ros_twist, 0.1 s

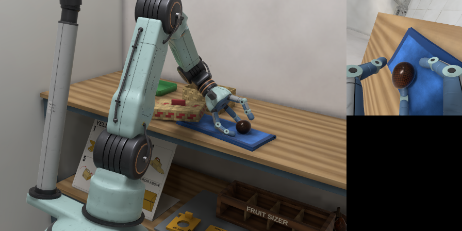R 388 -135 34, -6 -82 -56, 4 56 -83, 70, tips 0 -46 146, 36 20 146, -36 20 146. Base. Camera -813 -689 536, 78 53 -34, 57 -82 4

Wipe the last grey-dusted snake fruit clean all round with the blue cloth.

twist: {linear: {x: 0.000, y: 0.000, z: 0.000}, angular: {x: 0.00, y: 0.00, z: 0.00}}
gripper: {position: 0.081}
thumb: {thumb_x: 0.000, thumb_y: 0.013, thumb_z: 0.001}
index: {index_x: 0.016, index_y: 0.012, index_z: 0.000}
middle: {middle_x: -0.010, middle_y: 0.008, middle_z: 0.000}
cmd_vel: {linear: {x: 0.000, y: 0.000}, angular: {z: 0.00}}
